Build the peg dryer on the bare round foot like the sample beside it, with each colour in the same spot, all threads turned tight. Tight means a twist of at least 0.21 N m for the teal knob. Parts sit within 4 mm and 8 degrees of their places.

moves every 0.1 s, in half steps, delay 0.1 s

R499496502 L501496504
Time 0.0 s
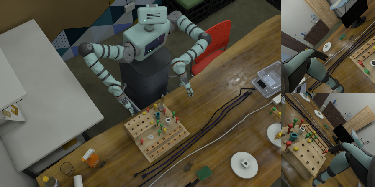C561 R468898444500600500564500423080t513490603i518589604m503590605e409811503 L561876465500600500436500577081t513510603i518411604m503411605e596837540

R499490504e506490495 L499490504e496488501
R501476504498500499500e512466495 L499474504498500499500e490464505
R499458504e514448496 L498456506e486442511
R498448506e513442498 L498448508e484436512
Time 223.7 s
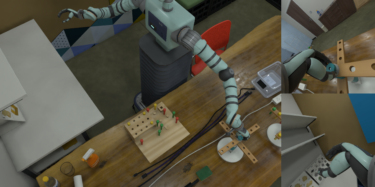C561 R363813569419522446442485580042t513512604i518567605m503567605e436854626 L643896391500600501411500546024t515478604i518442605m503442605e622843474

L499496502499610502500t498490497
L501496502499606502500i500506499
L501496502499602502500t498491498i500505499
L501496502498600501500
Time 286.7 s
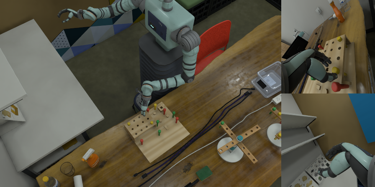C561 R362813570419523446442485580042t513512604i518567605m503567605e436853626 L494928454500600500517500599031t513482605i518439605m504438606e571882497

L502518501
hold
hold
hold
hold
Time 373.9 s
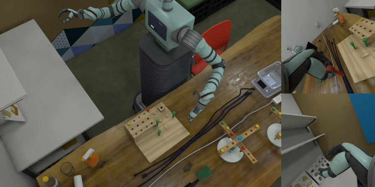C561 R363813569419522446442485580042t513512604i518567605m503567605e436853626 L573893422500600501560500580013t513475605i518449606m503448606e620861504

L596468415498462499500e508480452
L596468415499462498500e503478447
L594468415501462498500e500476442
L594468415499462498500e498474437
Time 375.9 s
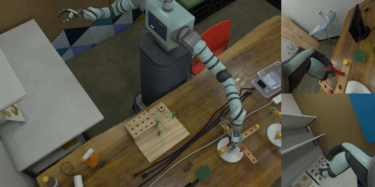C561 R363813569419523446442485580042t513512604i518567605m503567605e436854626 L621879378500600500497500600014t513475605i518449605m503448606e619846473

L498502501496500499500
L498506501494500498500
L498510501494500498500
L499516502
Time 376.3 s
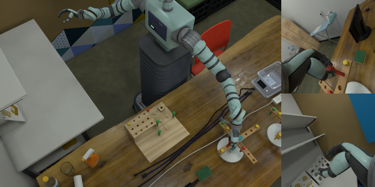C561 R363813569419523446442485580042t513512604i518567605m503567605e436854626 L621880378501600497497503600014t513475605i518449605m503448606e618848474

L499528502
L499542502
L499554502
L499558502
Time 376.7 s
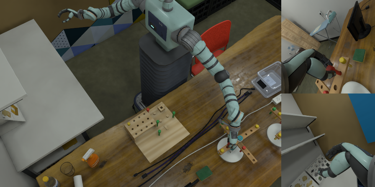C561 R363813569419523446442485580042t513512604i518567605m503567605e436854626 L621889378501600497497503600014t513475605i518449605m503448606e617851475

L499546502
L499528502
L501510502
hold
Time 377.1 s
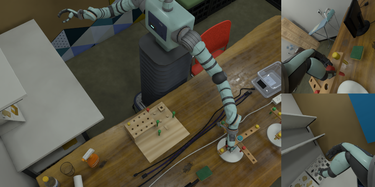C561 R363813569419523446442485580042t513512604i518567605m503567605e436854626 L621898378501600497497503600014t513475605i518449605m503448606e614854475

L499496502
hold
Lt500494499i500504499
Lt500498500i500501500m500501500
Lt500501500i500499500m500499500
Lt500501500i500498500m500498500
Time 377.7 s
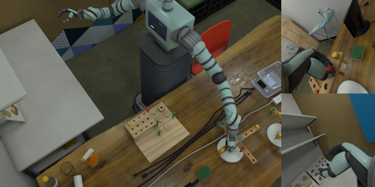C561 R363813569419523446442485580042t513512604i518567605m503567605e436854626 L621898378501600497497503600015t513476605i518449606m503448606e614854475

Lt500502500i500498500m500498500
Lt500502500i500497500m500497500
Lt500505500i500494500m500493500
Lt500506499i500492499m500492499
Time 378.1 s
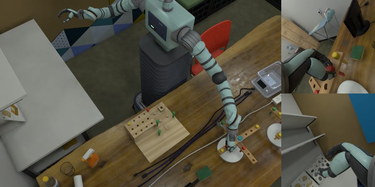C561 R363813569419523446442485580042t513512604i518567605m503567605e436854626 L621898378501600497497503600019t512478605i518446606m503446606e614854475

Lt500504499
Lt500502500i500497500
L499492502m501500500
L499468502
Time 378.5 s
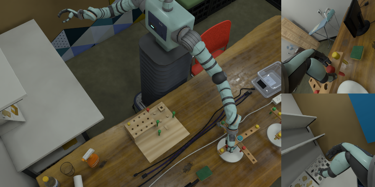C561 R363813569419523446442485580042t513512604i518567605m503567605e436854626 L621898378501600497497503600031t512483604i518439605m503438605e614854475

L496444507
L472450523500502500500
L445470540502506501500
L421496556502508501500e499532548
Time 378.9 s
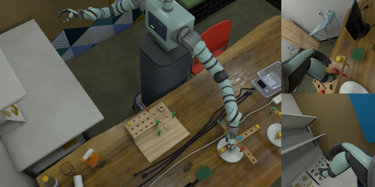C561 R363813569419523446442485580042t513512604i518567605m503567605e436854626 L618890380501600497498504600031t512483605i518439605m504439605e617853477

L405518568502508501500
L396526572501508502500
L396528572501508502500
L398530572501508502500
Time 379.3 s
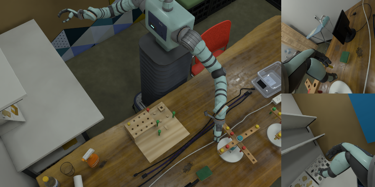C561 R363813569419523446442485580042t513512604i518567605m503567605e436854626 L599892393501600497503503600031t512483605i518439605m504439605e615860489

L396530572502508501500
L396530572502510501500e460540545
L396530570501510502500
L396530572501508502500
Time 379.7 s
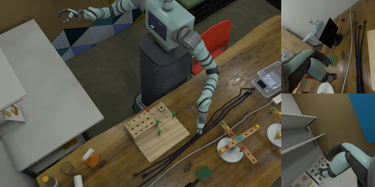C561 R363813569419523446442485580042t513512604i518567605m503567605e436854626 L577899409501600497509503600031t512483605i518439605m504439605e609869499

L398528570502508501500
L398528570502510501500
L398528570504508501500e462520531
L398528570504508501500e481510515
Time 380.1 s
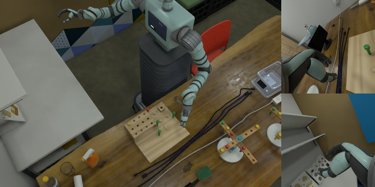C561 R363813569419523446442485580042t513512604i518567605m503567605e436854626 L555906425501600498516502599031t512483605i518439605m504439605e598876509

L399528568501508502500e486506506
L401528569501508502500e484506499
L401528569502510501500e481506486
L401530569502510501500e471510485
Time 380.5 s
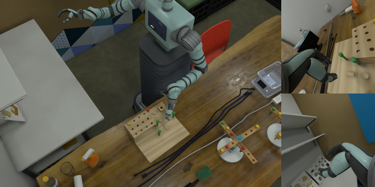C561 R363813570419523446442485580042t513512604i518567605m503567605e436854626 L529913442500600499522501598031t512483605i518439605m504439605e592879511

L401528569502508501500e463512483
L403528568504508501500e460512472
L413526562503508503500e457510475
L440526543501506502500e468506482
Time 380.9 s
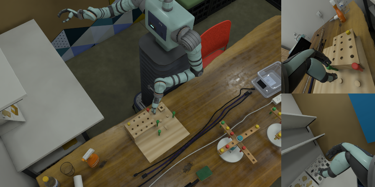C561 R363813570419523446442485580042t513512604i518567605m503567605e436854626 L510919456501600499527500596031t512483605i518439605m504439605e585881507

L466526523e481502486
L489516509
hold
hold
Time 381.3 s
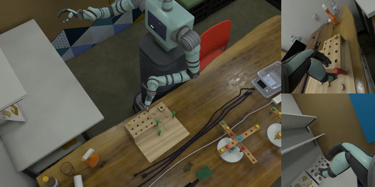C561 R362813570419523446442485580042t513512604i518567605m503567605e436853626 L501925462500600499530500595031t512483605i518439605m504439605e580882505

hold
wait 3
L502498499
hold
hold
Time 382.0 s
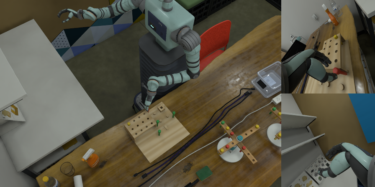C561 R362813570419523446442485580042t513512604i518567605m503567605e436854626 L501925462500600500530500595031t512483605i518439605m504439605e580882505

hold
L504510495
L504524493
L502534494
L503538497
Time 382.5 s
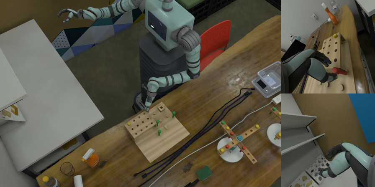C561 R362813570419523446442485580042t513512604i518567605m503567605e436854626 L501928461500600500530500595031t512483605i518439605m504439605e581882504

L502524499
hold
L502498501
hold
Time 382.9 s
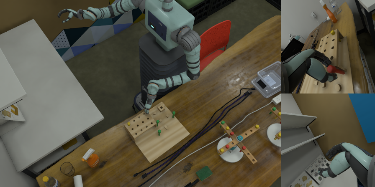C561 R362813569419523446442485580042t513512604i518567605m503567605e436854626 L501933461500600500530500595031t512483605i518439605m504439605e580882503

Lt500496500i500503500m500503500
Lt500494500i500509500m500509500
Lt500494500i500505500m500508500
Lt500494500i500506500
Lt500495500i500505500m500504500
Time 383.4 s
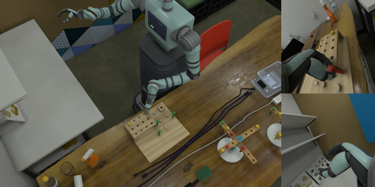C561 R362813569419523446442485580042t513512604i518567605m503567605e436854626 L501933461500600500530500595018t512477605i518446606m504447605e580882503

Lt500495500
Lt501496499i500502499m500502499
Lt501492497i499504498m500502498
L504496499t501490496i499505497
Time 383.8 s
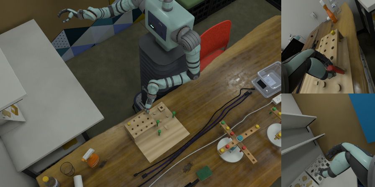C561 R362813570419523446442485580042t513512604i518567605m503567605e436854626 L501933461500600500530500595015t513475605i518447606m504448605e580882503

L519480493500498500500i500506498m500503499
L538464484500496500500
L569458470500490500500i500507498e550488500
L598458458500486500500e569478499
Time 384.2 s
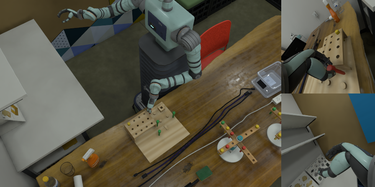C561 R362813569419523446442485580042t513512604i518567605m503567605e436854626 L507928458500600500528500596014t513474604i518447605m504448605e584881504

L612456451500484500500e577472502
L615456448500484500500e577466502
L615458448500484500500e573464500
L615456450501482498500e571458500
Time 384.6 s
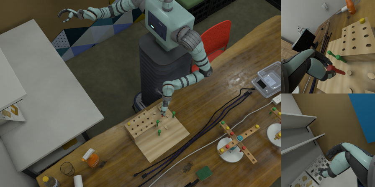C561 R363813569419523446442485580042t513512604i518567605m503567605e436854626 L531919447499600500516500599014t513474604i518447605m504448605e600875503

L612456451499482498500e567454499
L613456450498484499500
L612456451500484500500
L613456454501484498500
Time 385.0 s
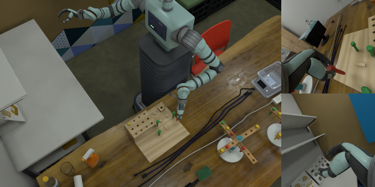C561 R363813569419523446442485580042t513512604i518567605m503567605e436854626 L556910436499600500503500600014t513474604i518447605m504448605e616864503

L615456456499484498500
L615454456498482499500e551438504
L614454458498482499500e547436503
L615454463501482498500
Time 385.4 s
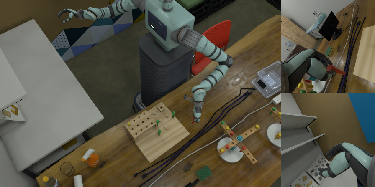C561 R363813569419522446442485580042t513512604i518567605m503567605e436854626 L581900426499600500491500600014t513474604i518447605m504448605e628851504

L616454465501482498500
L616452465498482499500
L616450467499480498500e508490517
L617450470499480498500e493516517
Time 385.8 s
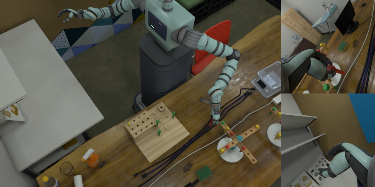C561 R363813569419522446442485580042t513512604i518567605m503567605e436854626 L606890417499600500477500597014t513474604i518447605m504448605e636838505

L616452473500480500500e492518506
L618452474501480498500e499502496
L618452474499482498500e497504482
L617450476499482498500e497498474
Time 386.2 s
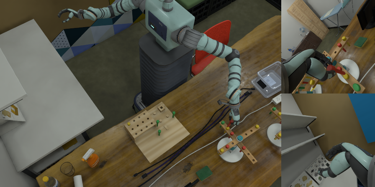C561 R363813569419522446442485580042t513512604i518567605m503567605e436854626 L632880411499600500463499593014t513474604i518447605m504448605e635840506

L615454477501480498500e505480470
L611460476501480498500e507470460
L591486481501484498500
L567516486501488496500t500492498m500504498
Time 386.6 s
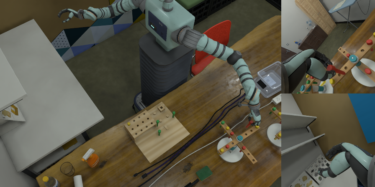C561 R363813569419522446442485580042t513512604i518567605m503567605e436854626 L657871405498600500451499587014t513474604i518447605m504448605e636836499

L536536492
L511544499
L499528502
hold
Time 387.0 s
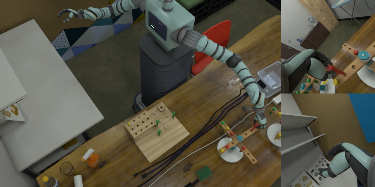C561 R363813569419522446442485580042t513512604i518567605m503567605e436854626 L664879404499600501447499585014t512475604i518448605m503449605e634837495

L498498501498500499500
hold
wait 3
L498496501
L496496501
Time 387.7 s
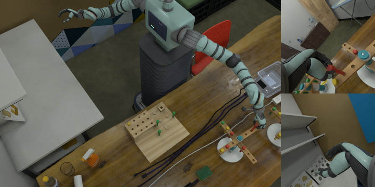C561 R363813569419522446442485580042t513512604i518567605m503567605e436854626 L664879404500600500447500585014t512475604i518448605m503449605e634838495

hold
L498496501
hold
hold
L499500502502500499500
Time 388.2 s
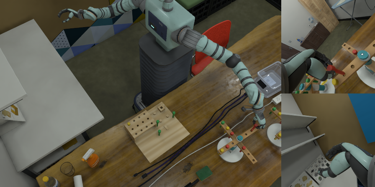C561 R363813569419522446442485580042t513512604i518567605m503567605e436854626 L664879404500600500448500585014t512475604i518448605m503449605e634838495

L499504502503500497500
L498508501503500497500
L498516501
L499530502
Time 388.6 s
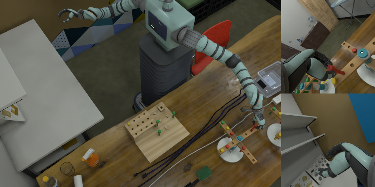C561 R363813569419522446442485580042t513512604i518567605m503567605e436854626 L664881404502600502447499585014t512475604i518448605m503449605e634838495

L499544502
L500554500
L498558499
L498544499
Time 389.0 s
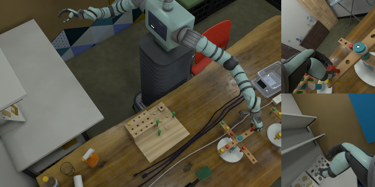C561 R363813569419522446442485580042t513512604i518567605m503567605e436854626 L664892404502600502448499585014t512475604i518448605m503449605e631842494

L499526502
L499512502
hold
hold
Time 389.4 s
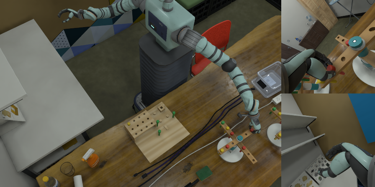C561 R363813569419522446442485580042t513512604i518567605m503567605e436854626 L664898404502600502448499585014t512475604i518448605m503449605e629845493

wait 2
Lt500493498i499505498m500502499
Lt500498500i500502500m500501500
Lt500501500i500499500m500499500
Lt500501500i500499500m500499500
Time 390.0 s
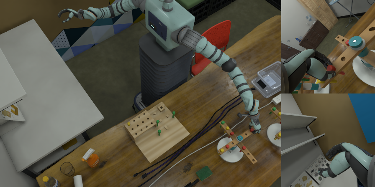C561 R363813569419522446442485580042t513512604i518567605m503567605e436854626 L664898404502600502447499585015t512476604i518447605m503448605e629846493

Lt500502500i500498500m500498500
Lt500502500i500497500m500497500
Lt500506500i500494500m500493500
Li500494500m500493500
